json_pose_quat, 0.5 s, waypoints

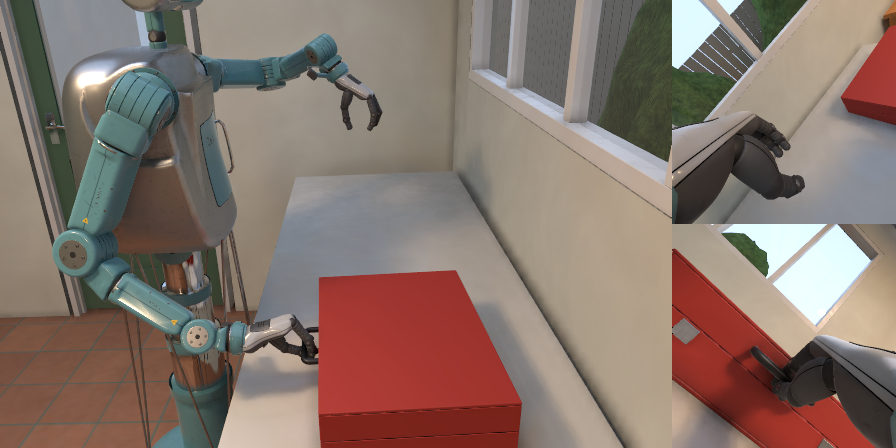R 318 -345 87, 71 -2 -70, 70 -2 71, 0, tips 16 45 122, 21 51 126, 4 40 122. L 481 200 423, 0 0 -100, -95 31 0, 41, tips 15 -19 124, 21 -75 125, 4 -75 125. Base. Camera 341 -1283 749, 4 92 -38, 100 -6 -5
{"right": {"position": [0.318, -0.345, 0.087], "rotation": [0.279, 0.661, 0.642, 0.269], "gripper": 0.000, "thumb": [0.016, 0.045, 0.122], "index": [0.021, 0.051, 0.126], "middle": [0.004, 0.040, 0.122]}, "left": {"position": [0.481, 0.200, 0.423], "rotation": [0.001, 0.586, -0.810, -0.002], "gripper": 0.041, "thumb": [0.015, -0.019, 0.124], "index": [0.021, -0.075, 0.125], "middle": [0.004, -0.075, 0.125]}, "base": [0.000, 0.000, 0.000]}

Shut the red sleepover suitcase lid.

{"right": {"position": [0.316, -0.345, 0.077], "rotation": [0.276, 0.663, 0.643, 0.267], "thumb": [0.022, 0.070, 0.109], "index": [0.019, 0.024, 0.112], "middle": [0.005, 0.036, 0.119]}, "left": {"position": [0.480, 0.199, 0.424], "rotation": [0.000, 0.585, -0.811, 0.002], "gripper": 0.040, "index": [0.021, -0.074, 0.125]}}
